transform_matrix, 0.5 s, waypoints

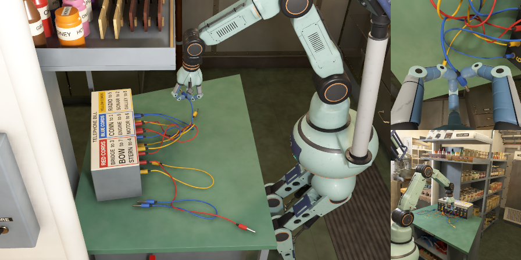R 494 -26 149, 8 -11 -99, 86 -49 13, 6, tips 0 -6 130, 13 11 131, -10 0 129. Base. Camera 521 1277 1112, -4 -76 -65, -100 3 2
matrix: 0.504 0.860 0.081 0.494 0.862 -0.495 -0.111 -0.026 -0.055 0.126 -0.990 0.149; gripper: 0.006; thumb: 0.000 -0.006 0.130; index: 0.013 0.011 0.131; middle: -0.010 0.000 0.129
base: 0.000 0.000 0.000

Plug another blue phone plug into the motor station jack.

matrix: -0.170 0.926 0.337 0.558 0.980 0.124 0.154 -0.032 0.100 0.357 -0.929 0.122; gripper: 0.000; thumb: 0.000 0.002 0.123; index: -0.003 -0.002 0.119; middle: 0.003 -0.002 0.120
